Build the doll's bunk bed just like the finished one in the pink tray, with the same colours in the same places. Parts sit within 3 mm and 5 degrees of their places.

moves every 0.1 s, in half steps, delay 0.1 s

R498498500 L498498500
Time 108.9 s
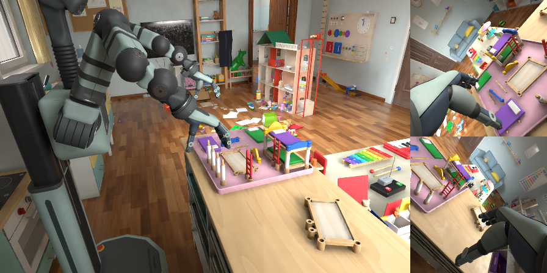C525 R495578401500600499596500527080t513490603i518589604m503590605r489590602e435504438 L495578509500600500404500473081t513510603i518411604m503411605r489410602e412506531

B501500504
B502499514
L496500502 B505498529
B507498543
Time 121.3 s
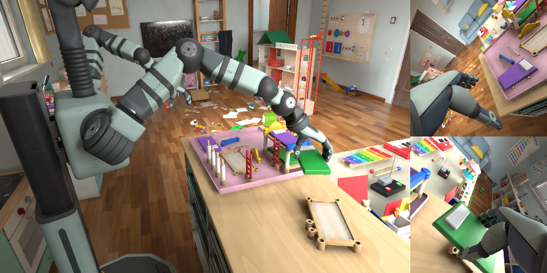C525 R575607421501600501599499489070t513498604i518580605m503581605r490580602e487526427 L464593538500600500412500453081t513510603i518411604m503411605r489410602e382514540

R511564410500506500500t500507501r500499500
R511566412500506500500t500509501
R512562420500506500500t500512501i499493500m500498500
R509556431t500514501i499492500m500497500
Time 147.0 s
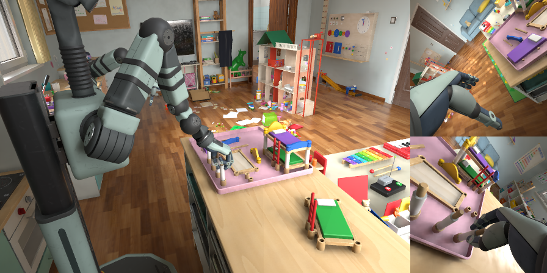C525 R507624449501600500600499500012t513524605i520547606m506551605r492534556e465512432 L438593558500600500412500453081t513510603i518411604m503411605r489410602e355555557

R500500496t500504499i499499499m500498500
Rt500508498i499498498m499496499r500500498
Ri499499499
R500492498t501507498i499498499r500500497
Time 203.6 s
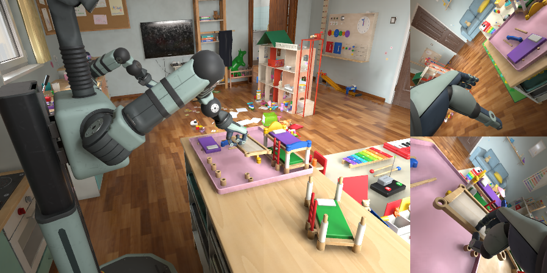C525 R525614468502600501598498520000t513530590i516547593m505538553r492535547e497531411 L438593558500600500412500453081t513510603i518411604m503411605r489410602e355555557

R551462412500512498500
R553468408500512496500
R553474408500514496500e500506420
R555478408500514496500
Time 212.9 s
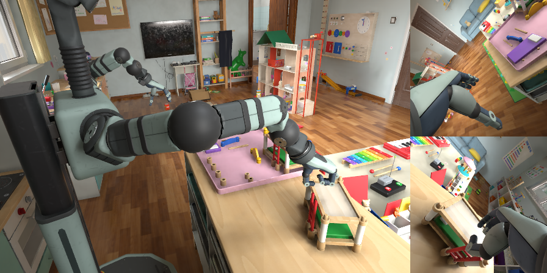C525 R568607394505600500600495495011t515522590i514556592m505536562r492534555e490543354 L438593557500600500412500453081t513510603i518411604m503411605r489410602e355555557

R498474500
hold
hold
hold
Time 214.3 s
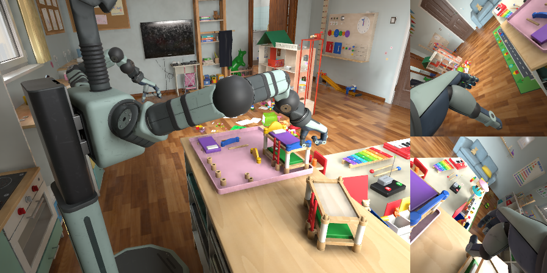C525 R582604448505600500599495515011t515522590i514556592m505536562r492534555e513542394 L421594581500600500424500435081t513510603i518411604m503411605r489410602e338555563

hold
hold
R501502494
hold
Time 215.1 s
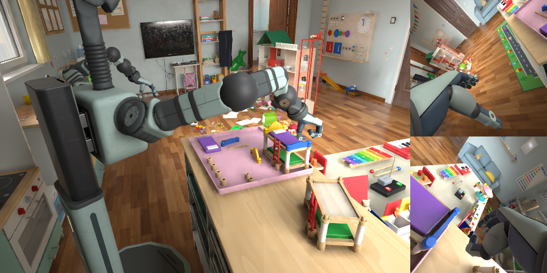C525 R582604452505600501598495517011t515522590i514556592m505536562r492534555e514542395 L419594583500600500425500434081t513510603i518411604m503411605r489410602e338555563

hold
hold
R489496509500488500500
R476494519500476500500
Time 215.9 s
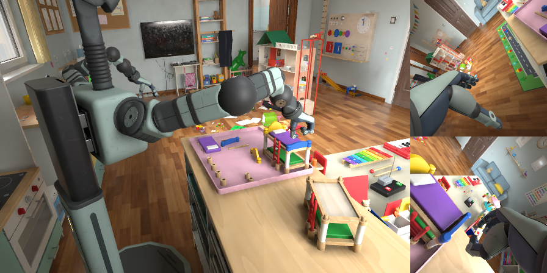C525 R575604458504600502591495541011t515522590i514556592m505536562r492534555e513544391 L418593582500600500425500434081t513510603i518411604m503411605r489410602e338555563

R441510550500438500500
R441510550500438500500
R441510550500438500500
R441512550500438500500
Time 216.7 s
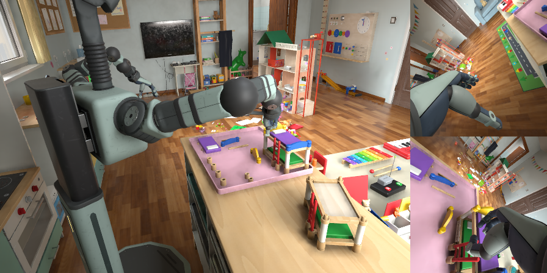C525 R550609480501600503520497598011t515522590i514556592m505536562r492534555e515543396 L419593582500600500425500434081t513510603i518411604m503411605r489410602e338555563

R441514550500438502500e518494554
R441516550500438500500e517492563
R441516550500438500500
R443516548500438500500
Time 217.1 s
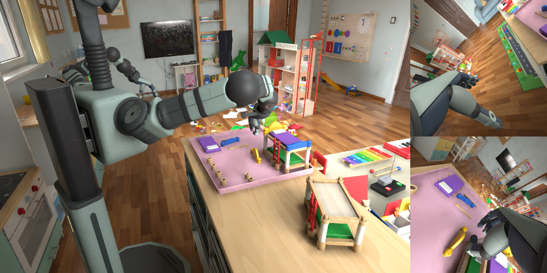C525 R538613491499600503475497597011t515522590i514556592m505536562r492534555e518542409 L419593582500600500425500434081t513510603i518411604m503411605r489410602e338555563

R441516550500438500500
R441518550500438498500
R441518550500438498500
R441518550500438500500
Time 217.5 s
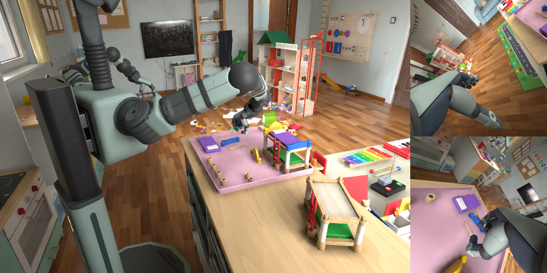C525 R527616501499600502439498579011t515522590i514556592m505536562r492534555e519540422 L419593582500600500425500434081t513510603i518411604m503411605r489410602e338555563

R441520548500438500500
R441522548500438500500
R443522548500438500500
R443522548500438500500
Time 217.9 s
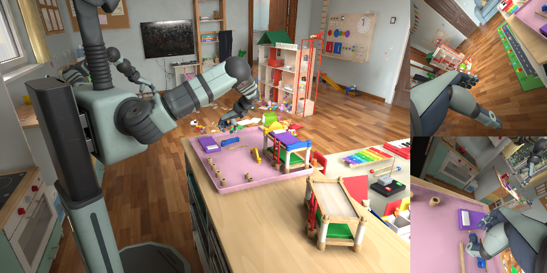C525 R514621513498600500408498539011t515522590i514556592m505536562r492534555e515541449 L418593582500600500425500434081t513510603i518411604m503411605r489410602e338555563

R443524548502440498500
R443526548502440498500
R446528544500444500500
R454530537500452500500
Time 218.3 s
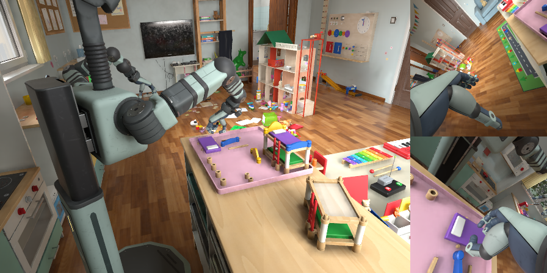C525 R502626523499600500400499496011t515522590i514556592m505536562r492534555e505545469 L418593582500600500425500434081t513510603i518411604m503411605r489410602e338555563

R468528525502466500500
R479524514502478500500
R490514505500490500500
hold
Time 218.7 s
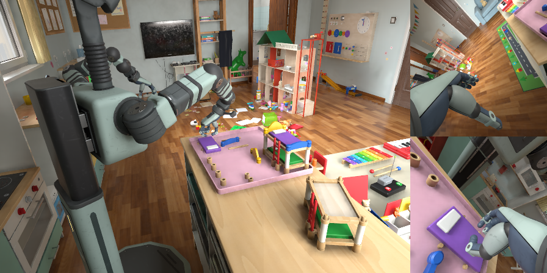C525 R496631529498600500403498474011t515522590i514556592m505536562r492534555e499550477 L418593583500600500425500434081t513510603i518411604m503411605r489410602e338555563

hold
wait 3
R502500496
hold
hold
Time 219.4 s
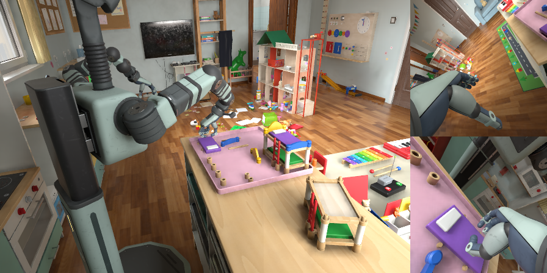C525 R496632529499600499404498473011t515522590i514556592m505536562r492534555e499551477 L418593582500600500425500434081t513510603i518411604m503411605r489410602e338555563

hold
Rt500500501i500501502m500500501
Rt500495507i500508509m499501510
Rt500483513i500520513m499512529
Rt500475512i504527509m499537539
Rt500473505m500549530
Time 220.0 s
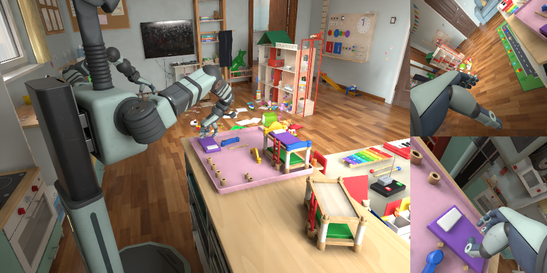C525 R496632529499600499404498473023t515516598i514567602m504537576r492534555e499551477 L418593582500600500425500434081t513510603i518411604m503411605r489410602e338555563

Rt498483500m501540512
Ri503504500m501521501
Ri502504499
hold
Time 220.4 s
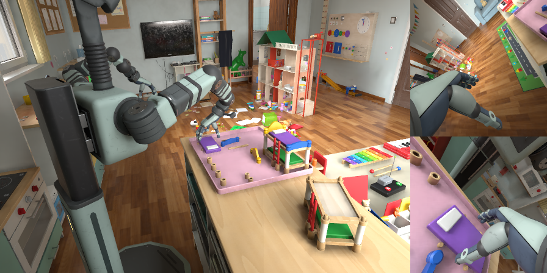C525 R496632529499600499404498473080t513490603i518587605m505587605r492534555e499551477 L418593582500600500425500434081t513510603i518411604m503411605r489410602e338555563

hold
hold
hold
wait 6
R499514494500498496500t500502501i501500500m500498500
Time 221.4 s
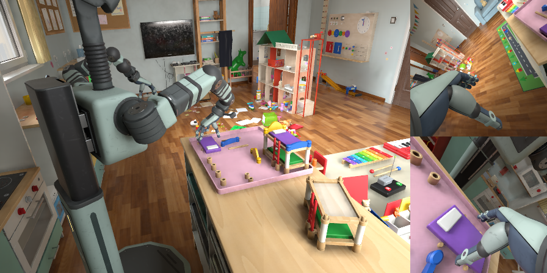C525 R496632529499600499404498473080t513490603i519586605m505589605r492534555e499551477 L418593582500600500425500434081t513510603i518411604m503411605r489410602e338555563

R499528492499498494500
R497534494i500501500
R498528496
R500516496
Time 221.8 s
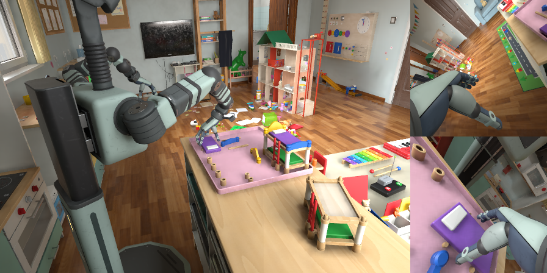C525 R496638528501600499404501472080t512492604i520585606m505587605r492534555e498552479 L418593582500600500425500434081t513510603i518411604m503411605r489410602e338555563

hold
hold
hold
Rt500502500i500499500m500498500
Rt500505500i500496500m500494500
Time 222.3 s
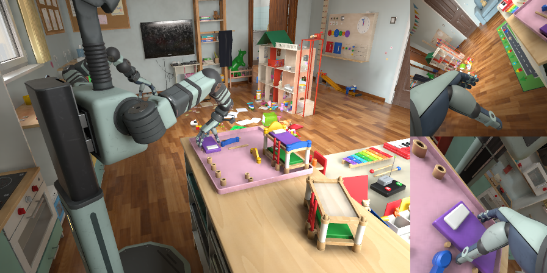C525 R496639528501600499404501472080t513492604i520586605m505587605r492534555e498554479 L418593582500600500425500434081t513510603i518411604m503411605r489410602e338555563

Rt500506500i500496500
Rt500506500i500496500m500494500
Rt500503500i500499500m500499500
Rt500508501i500497500m500496500r500500499
Rt500513501i500495501m500494500r500500497
Rt500515501i500493501m500492500
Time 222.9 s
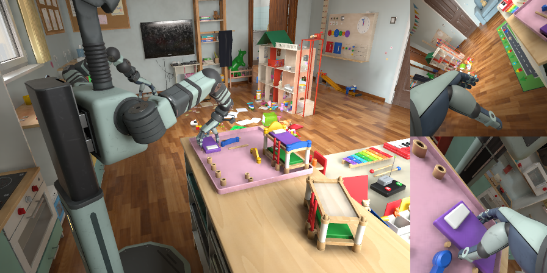C525 R496639528501600499404501472070t513499604i520581605m505581605r492534555e498554479 L418593582500600500425500434081t513510603i518411604m503411605r489410602e338555563

Rt500513501r500500498
R496492498t500514501i500492501m500491500r500500498
R494486499i500493501r500500498
R496476498r500500498
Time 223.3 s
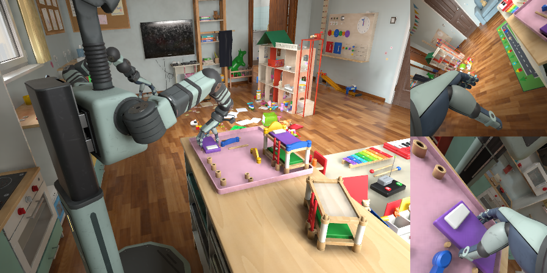C525 R496639528501600499404501472069t513499604i520581605m505581605r492534552e498554479 L418593582500600500425500434081t513510603i518411604m503411605r489410602e338555563

R500468496500502500500t501516501i499493501r500500498
R506450485502510500500r500500498
R517438468502522500500r500501498
R534434444500540500500
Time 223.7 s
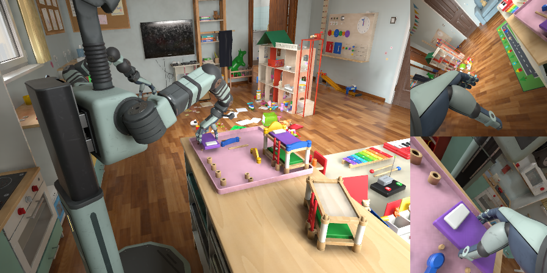C525 R496632528501600499403501475068t513499605i519580606m505580605r492534549e499548476 L418594583500600500425500434081t513510603i518411604m503411605r489410602e338555563

R546440425500554500500e559448391
R552448416500562500500
R551456414500562500500t500517500r500501499
R549462414500564502500
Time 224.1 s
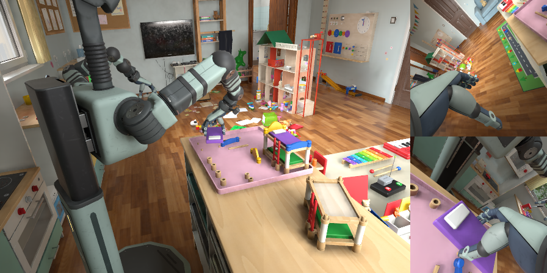C525 R506619512501600499401502516068t513499605i519580606m505580605r492535548e512535448 L419593582500600500425500434081t513510603i518411604m503411605r489410602e338555563

R551466414500564502500
R551470414500564500500
R553472412498564500500e505504371
R553474412498564500500
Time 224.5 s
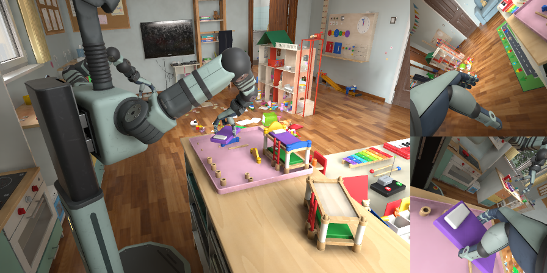C525 R515613497500600499416501554068t513499604i519581606m505580605r492536547e516532426 L418593582500600500425500434081t513510603i518411604m503411605r489410602e338555563

R553478414500564500500t500515501i500492501r500501500
R551480414500564500500
R551480414500564500500
R551480414500564500500e471548400
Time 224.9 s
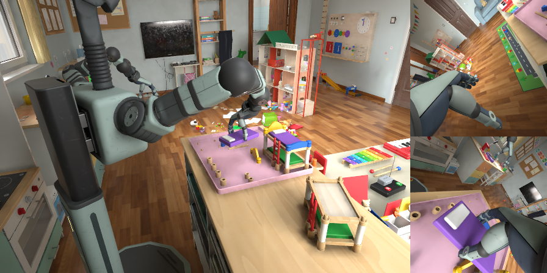C525 R526609479500600499449501586068t513499605i520580606m505580605r492536547e513536400 L419593582500600500425500434081t513510603i518411604m503411605r489410602e338555563

R552482416500564500500e474572408
R551484414498564500500t500517501e480594422
R551486414498564498500e484606441
R551488414498564498500
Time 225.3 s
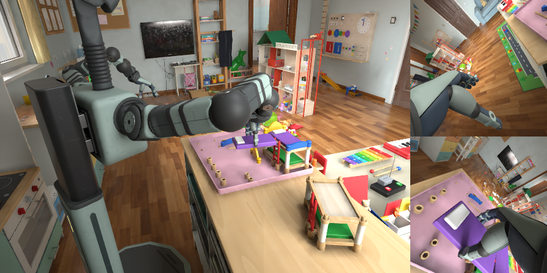C525 R537605461499600500493500600068t513499605i520580606m505580605r492537547e508551380 L418593582500600500425500434081t513510603i518411604m503411605r489410602e338555563

R553488412498564500500
R553486412500564500500e484562478
R551488414500564500500e482540480
R546492421498558498500e480518480
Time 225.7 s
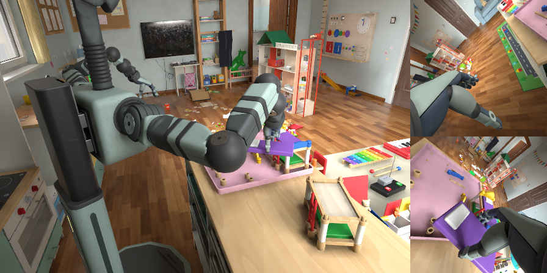C525 R549603442498600500544500590068t513499605i520580606m505580605r492537547e503571371 L419593582500600500425500434081t513510603i518411604m503411605r489410602e338555563

R541492431498550498500e484500482
R539492434498550500500e484492484
R543494427498556500500e484488484
R548496421498560498500e486488485
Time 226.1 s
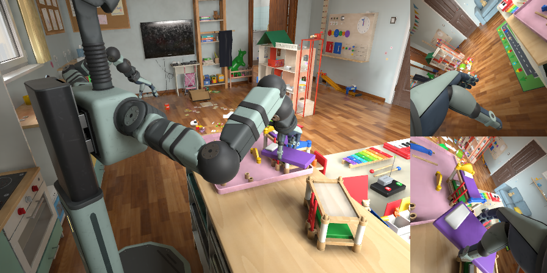C525 R558602427498600500574501567068t513499605i520580606m505580605r492537547e499571368 L419593582500600500425500434081t513510603i518411604m503411605r489410602e338555563

R550500416500562498500e489486489 Le502500500
R552502416500564500500e493490493
R552506416500564500500e504490502
R550510420500562500500e509492505
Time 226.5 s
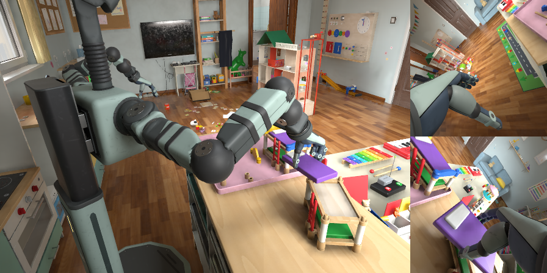C525 R568603412498600500594501533068t513499605i520580606m505580605r492537547e497569366 L419593582500600500425500434081t513510603i518411604m503411605r489410602e338555563

R543518427500556500500e511496507
R536524440498548498500e509498509
R524528459498532498500e506500503
R512526477500516500500e502500500
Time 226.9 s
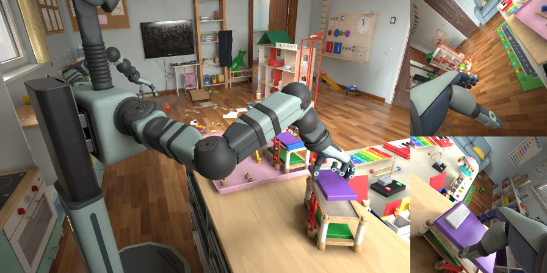C525 R577606397499600501600501492068t513499605i520580606m505580605r492537547e499568367 L419593582500600500425500434081t513510603i518411604m503411605r489410602e338555563

R503514490500506500500e500500500
R498504498e500498502
R498498502500500498500
hold
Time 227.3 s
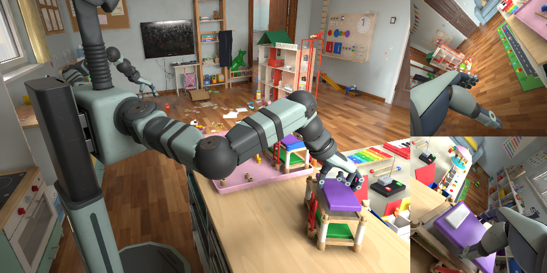C525 R579610393499600501599501485068t513499605i520580606m505580605r492537547e499568367 L419593582500600500425500434081t513510603i518411604m503411605r489410602e338555563

hold
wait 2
R494496503
hold
hold
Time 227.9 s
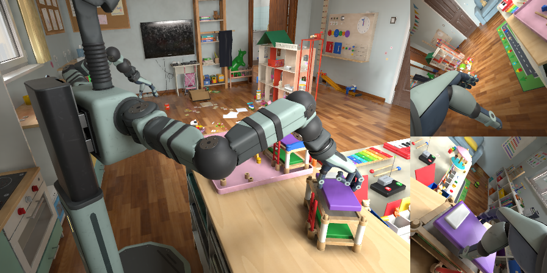C525 R579610394499600501599501485068t513499605i520580606m505580605r492537547e499568367 L419593582500600500425500434081t513510603i518411604m503411605r489410602e338555563

hold
R498500500
R498504502
R498508502
R498510502500498500500
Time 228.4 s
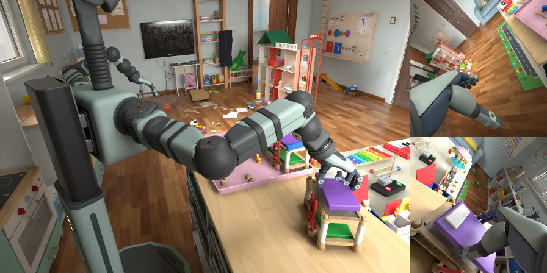C525 R579611394499600501599501485068t513499605i520580606m505580605r492537547e499568367 L419593582500600500425500434081t513510603i518411604m503411605r489410602e338555563

R498510504
R496508504498498500500
R496508502
R498510500500500500500
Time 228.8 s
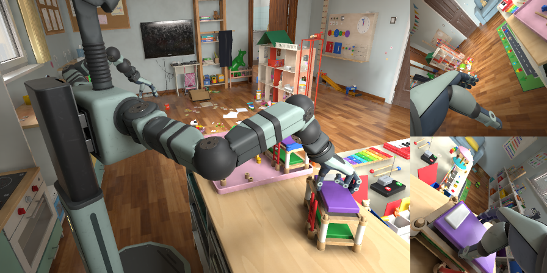C525 R579613395499600500599501486068t513499605i520580606m505580605r492537547e499568367 L419593582500600500425500434081t513510603i518411604m503411605r489410602e338555563

R498510500
R498510500
R498510500
R498508498
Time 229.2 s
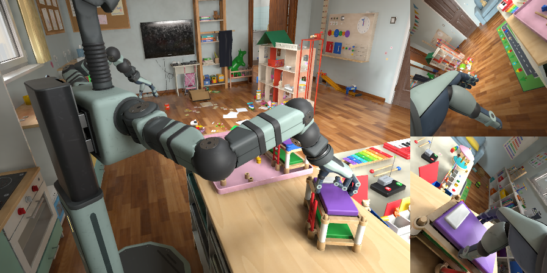C525 R579616395499600500599501486068t513499605i520580606m505580605r492537547e498569367 L419593582500600500425500434081t513510603i518411604m503411605r489410602e338555563

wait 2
Rt500513500i500493500m500492500
Rt500506500i500497500m500497500
R498500500t500500501i500501500m500501500
Rt500500501
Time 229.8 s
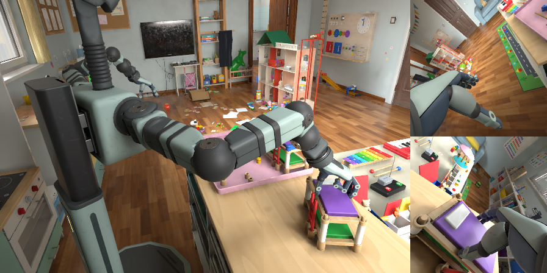C525 R579617395499600500599501486069t513498604i520580605m505580605r492537547e498569367 L419593582500600500425500434081t513510603i518411604m503411605r489410602e338555563

Rt500500501i500501500m500501500
Ri500501500m500501500
Rt500499500i500502500m500503500
Rt500495499i500505500m500507500r500499502
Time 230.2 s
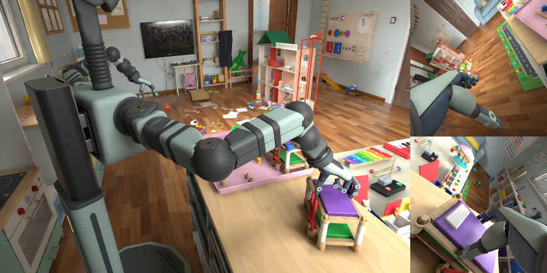C525 R579617395499600500599501486073t512496605i520582605m505582605r492537547e498569367 L419593582500600500425500434081t513510603i518411604m503411605r489410602e338555563

Rm500507500r500498505
Rm500506500r500498506
Rm500501500r500499505
R498488498m500499500r500499503
